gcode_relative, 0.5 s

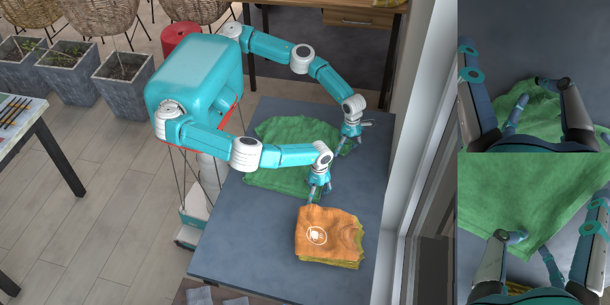R 553 -142 13, 0 0 -100, 99 -12 0, 26, tips 0 -20 123, 96 0 108, 0 19 124, -94 0 110. L 608 131 13, 2 -1 -100, 92 -38 2, 26, tips 0 19 123, 96 0 108, 0 -21 122, -96 0 108. Base. Camera 791 -1125 1369, -35 57 -74, 91 41 -12

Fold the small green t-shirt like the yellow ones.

T1 G91 G1 X-3.2 Y-0.1 Z-0.2 A0.0 B0.0 C0.0 S10.2
T1 M100 (thumb) 0.0 4.7 0.6
T1 M100 (middle) 0.0 -6.3 0.0
T2 G91 G1 X-3.1 Y1.4 Z-1.3 A0.0 B0.0 C0.0 S11.9
T2 M100 (thumb) 0.0 -7.4 0.2
T2 M100 (middle) 0.0 5.5 0.5
